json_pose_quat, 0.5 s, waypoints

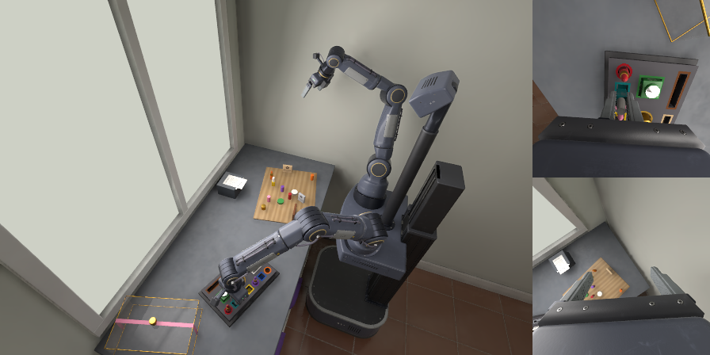R 463 -321 512, 41 -23 -88, -49 -87 0, 105. L 482 579 70, 0 -1 -100, 93 -36 0, 18. Base. Camera 211 963 1169, 26 -67 -70, -93 -36 0
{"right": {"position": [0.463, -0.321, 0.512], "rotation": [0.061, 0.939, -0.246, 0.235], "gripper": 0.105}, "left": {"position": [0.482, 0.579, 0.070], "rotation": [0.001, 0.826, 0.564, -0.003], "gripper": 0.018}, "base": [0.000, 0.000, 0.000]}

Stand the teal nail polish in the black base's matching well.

{"left": {"position": [0.485, 0.580, 0.045], "rotation": [-0.003, 0.826, 0.564, -0.002], "gripper": 0.000}}
